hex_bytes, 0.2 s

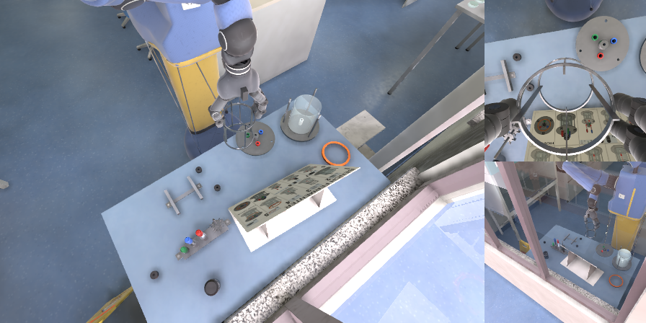R -10 561 421, -1 100 -1, 93 1 38, 101, tips 0 -63 177, 15 61 178, -15 61 178. Base. Camera 922, 0 90 43, 100 0 0

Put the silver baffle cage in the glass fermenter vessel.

89EA4379F8008008006E7800800800800800800800800800800800800
